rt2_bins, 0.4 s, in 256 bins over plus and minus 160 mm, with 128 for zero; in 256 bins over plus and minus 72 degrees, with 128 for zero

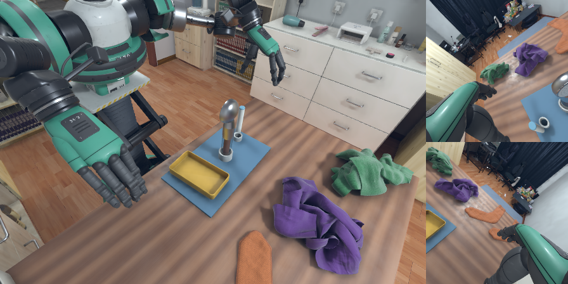R 475 -314 250, 0 0 -100, 100 0 0, 96, tips 15 -12 123, 21 106 124, 4 106 125, -13 107 122, -28 104 102. L 523 192 252, 0 0 -100, -100 0 0, 96, tips 15 12 123, 21 -106 124, 4 -106 125, -13 -107 122, -28 -104 102. Base. Camera 741 -422 579, -37 61 -71, 83 56 4

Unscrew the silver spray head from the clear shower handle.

0 128 128 128 128 128 128 0 128 128 128 128 128 128 128 128 128 128 128 128 128 128 128 128 128 128 128 128 128 0 128 128 128 128 128 128 128 128 128 128 128 128 128 128 128 162 125 120
